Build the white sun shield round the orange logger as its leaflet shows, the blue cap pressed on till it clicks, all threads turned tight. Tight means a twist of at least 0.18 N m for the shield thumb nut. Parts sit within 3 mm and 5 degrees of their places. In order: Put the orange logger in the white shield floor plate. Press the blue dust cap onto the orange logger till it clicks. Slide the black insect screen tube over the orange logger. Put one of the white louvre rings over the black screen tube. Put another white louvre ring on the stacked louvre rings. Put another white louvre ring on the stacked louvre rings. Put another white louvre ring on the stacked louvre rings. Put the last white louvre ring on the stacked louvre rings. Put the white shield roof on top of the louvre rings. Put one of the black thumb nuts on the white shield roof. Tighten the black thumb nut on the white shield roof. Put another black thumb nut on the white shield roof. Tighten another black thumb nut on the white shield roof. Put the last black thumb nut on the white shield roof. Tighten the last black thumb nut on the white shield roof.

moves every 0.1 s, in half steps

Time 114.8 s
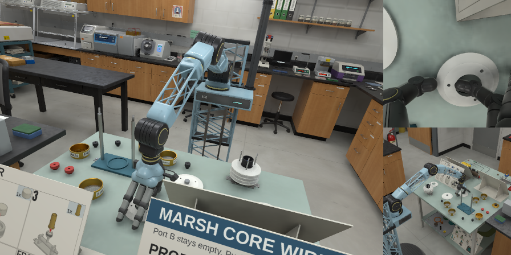C526 R478656411500600500458500409031t500470658i530621660m500524659r470621660e521529502

Rt500505498i500492506m500494498r500492506
Ri500492506r500492506
Ri500492506r500492506
Ri500492505r500492505
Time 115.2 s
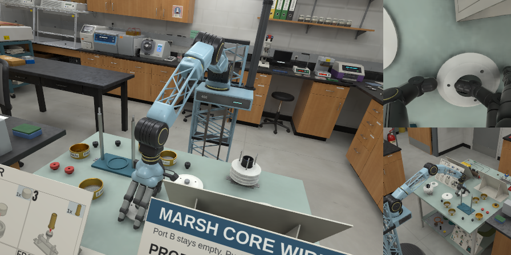C526 R478656411499600500458500409030t500470658i530613666m500523659r470613666e521529502

R502494501i500492505r500492505
R501474503i500492505r500492505
R501450503i500492505r500492505
R500422500i500492505r500492505
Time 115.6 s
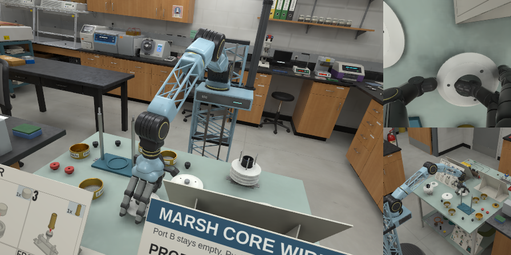C526 R478649411499600500458500409031t500470658i530606671m500523659r470606671e522526503

R503406499500502500500t500505498i500492505r500492504
R504394500500506500500
R514394508498510499500
R541408522495516501500i500496502m500497499r500492504
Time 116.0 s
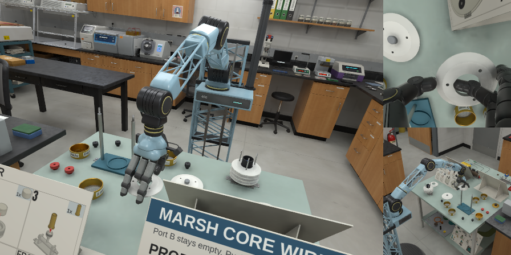C526 R480628412500600498454498411031t500468659i530604672m500522659r470604672e524514508

R570432539490522501500r500492504
R592456549487524502500
R599476553485524503500i500495502r500492504
R600488554486522501500i500495503
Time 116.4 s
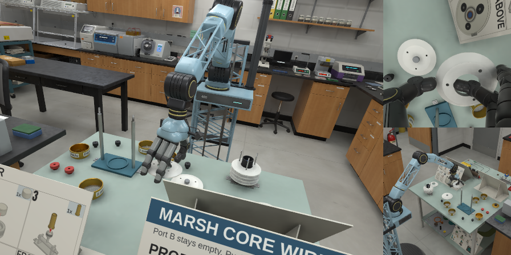C526 R498621422497599488440489421031t500468659i530604672m500522659r470603672e537494519

R602490555487522499500i500494503r500492504
R600490554490524497500i500493503
R601490552493524496500i500495503
R602490551499522495500i500493503r500492504
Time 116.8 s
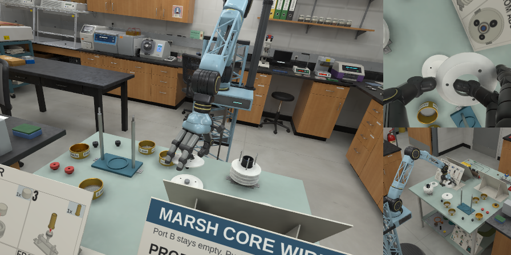C526 R516619431496598482429485432031t500468659i530603672m500521659r470603672e550480530

R601492552501522494500
R601492552502522492500i500494503
R601490552504522493500i500492504
R600490551506522494500m500498500
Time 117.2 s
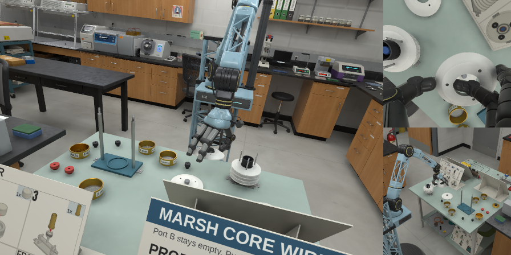C526 R539617443498599484417489446031t500468659i530602672m500521659r470602672e561473539

R600492551510522494500
R601492550515524495500
R601490550517524494500
R599492549516522496500m500499499
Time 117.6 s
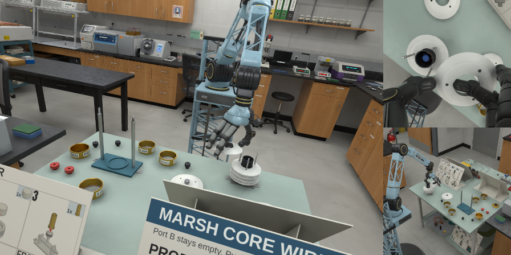C526 R559615454500600493408497460031t500467659i530602673m500521660r470602672e573470545

R595492547515520497500
R587492542512520500500e553498524
R574494536509516501500
R556496528504512500500
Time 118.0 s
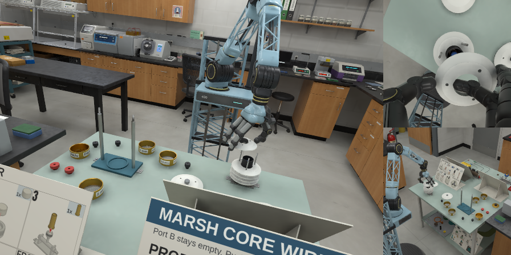C526 R576614463499600499404499472031t500467659i530602673m500521660r470602672e583469550

R539496521503508499500m500499500
R521498512503506499500t500508496
R507498504
hold
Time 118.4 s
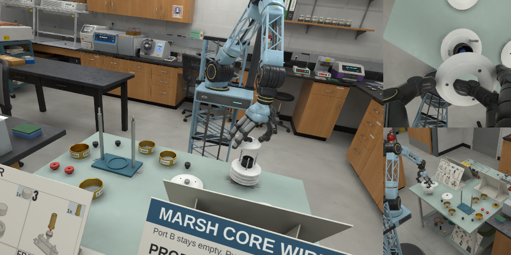C526 R580613465499600501403499476031t500467659i530602673m500521660r470602672e585469552

hold
R501500498
R503500488
R504502474501500498500
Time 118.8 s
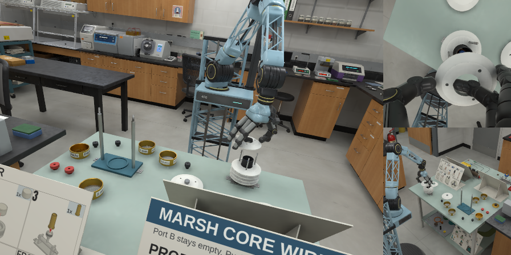C526 R580613463500600501403500475031t500467659i530602673m500521660r470602672e585469552

R505504464502500497500
R506506457502502497500
R508508458
R509514466501500498500
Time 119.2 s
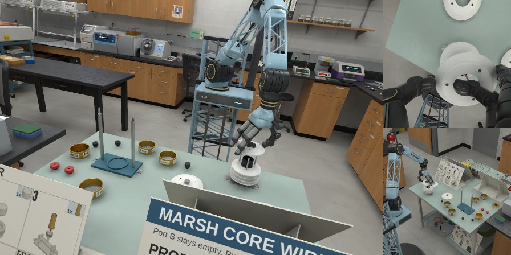C526 R582615455501600502403502476031t500467659i530602673m500521660r470602672e586474545

R504520477
R500526488
R499524497
R500518500
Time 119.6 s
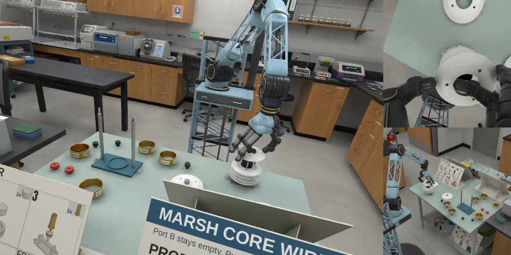C526 R582620453502600503403502476031t500467659i530602673m500521660r470602672e587477541

R500510500
hold
hold
hold
R499506502
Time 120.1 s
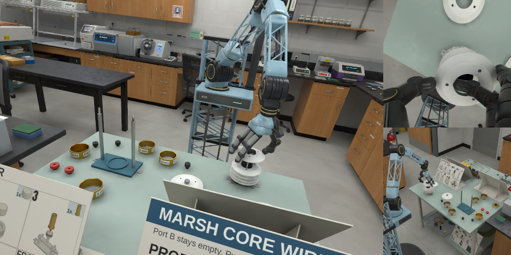C526 R582621453502600502403502476031t500467659i530602673m500521660r470602672e587478540

R499516502
R500518500
R500514500
R500508500
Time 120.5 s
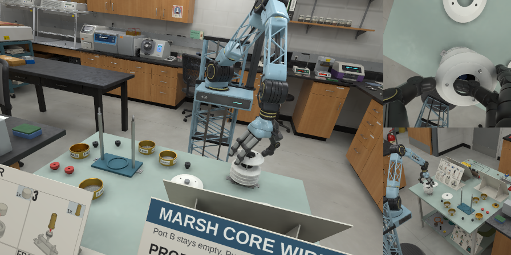C526 R582624453502600502403502476031t500467659i530602673m500521660r470602672e587479539

hold
hold
hold
R500498500500502500500t500506497i500494503r500494503
Rt500502499i500498501m500499500r500498501
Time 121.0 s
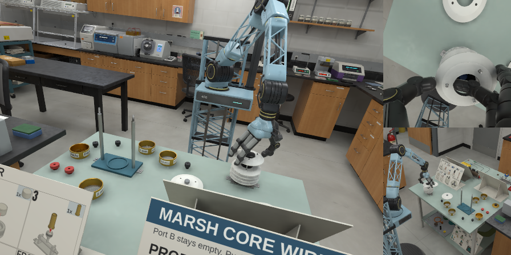C526 R582624453502600502403502477031t500467659i530602673m500521660r470602672e587479538

Rt500499500i500499500m500501500r500499500
Ri500499500r500499500
Rt500499500i500500501m500502500r500500501
Rt500499500i500500501m500502500r500500501
Rt500497500m500504500
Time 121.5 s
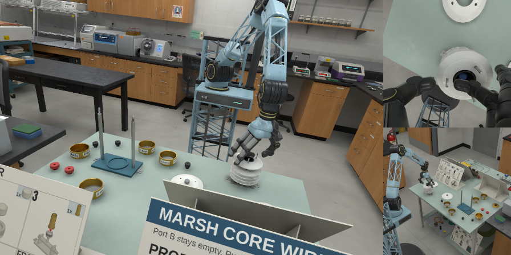C526 R582624453502600502403502477034t500466659i530603673m500523660r470603673e587479538

Rt500495499i500509494m500509500r500509494
Rt500493504i500514491m500512502r500514491
Rt500491509i500515490m500513507r500515490
Rt500496507i500513490m500509507r500513490
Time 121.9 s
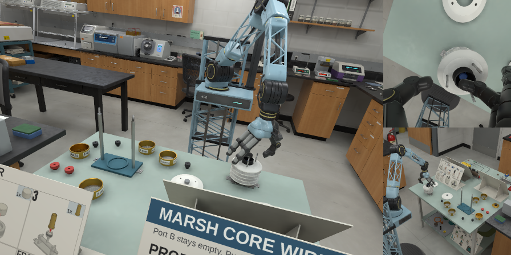C526 R582624453502600502403502477052t500459663i530615665m500535663r470615665e587479539

Rt500500502i500509493r500509493
Rt500501500i500506495
R499488502r500503497
R499464502t500500499i500501499
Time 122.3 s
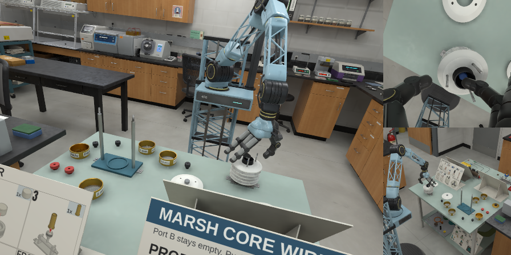C526 R582624453502600502403502477058t500458667i530624657m500540667r470624658e587479539

R500436500500498500500t500505493m500496495r500501499
R501414498500494500500t500506491m500495493
R505428480496488500500t500504493m500495494
R511464449490480501500m500498497
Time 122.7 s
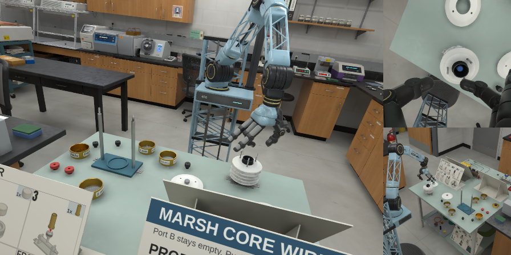C526 R583609452502600501404502473048t500463659i530622659m500534661r470625657e585473545

R517514424488476500500t500500499
R519554416490474501500t500499504m500498499r500499501
R519574421492472502500t500501504i500499500m500495498r500494505
R518582422495472501500t500501500i500503497m500501500r500501500
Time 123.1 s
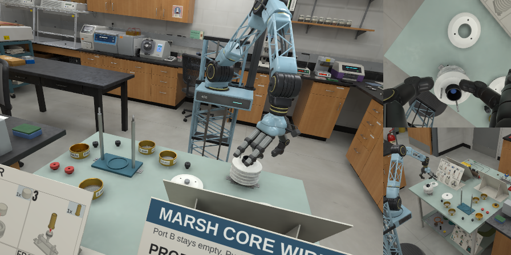C526 R586617436501600495410499455046t500463660i530621660m500532659r470623658e586482535

R519582421497474501500t500501498i500505496
R517582420503474502500i500505496m500503501r500503497
R517576427505476503500i500504496
R517568436506478501500
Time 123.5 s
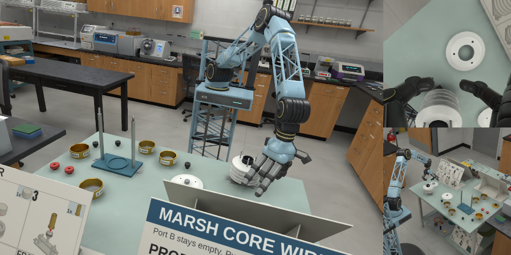C526 R590633420500600498420499440046t500464658i530624658m500534660r470624657e587500519

R511554449504482500500
R507542460502486501500i500504496
R505528475500492500500
R504512489
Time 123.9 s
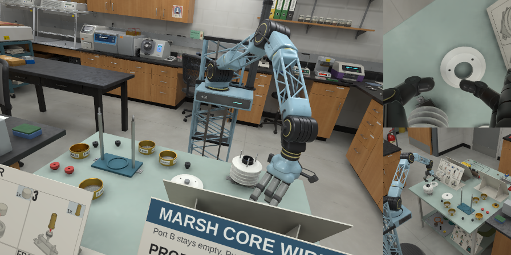C526 R593642412499600501427500432046t500464658i530621660m500534660r470624657e587512510

hold
hold
hold
R498514499
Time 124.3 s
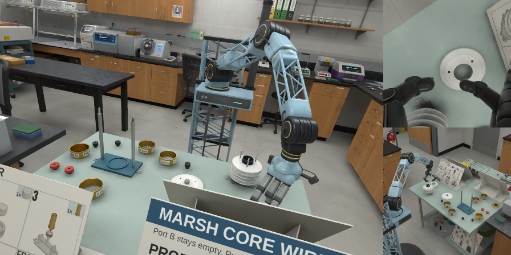C526 R593642411500600500427500432046t500464658i530622660m500534660r470624657e587512510

R498528499e509516493
R501540498
R501542498
R500540500
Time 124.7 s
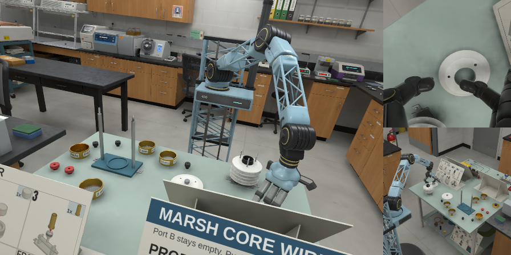C526 R593649411500600500427500432046t500464658i530622660m500534660r470624657e588517508

R499536502
R500528500
R500520500
R498512499
